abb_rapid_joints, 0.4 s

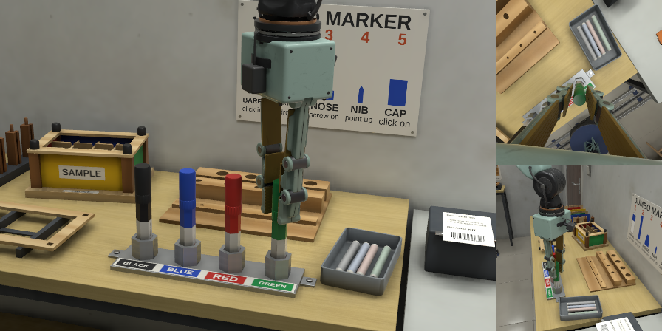R joints 30 44 94 0 42 17, 751 -416 127, 0 0 -100, -72 -69 0, 34. Torso joints 144. Camera -163 -594 508, 92 23 -33, 25 -97 2
MoveAbsJ [29.9,44.3,94.0,-0.2,41.6,16.5], vmax, fine, tool0;
g_MoveTo 33.5;
Set_torso [144.1];

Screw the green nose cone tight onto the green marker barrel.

MoveAbsJ [29.9,44.3,94.0,-0.2,41.6,16.9], vmax, fine, tool0;
g_MoveTo 0.0;
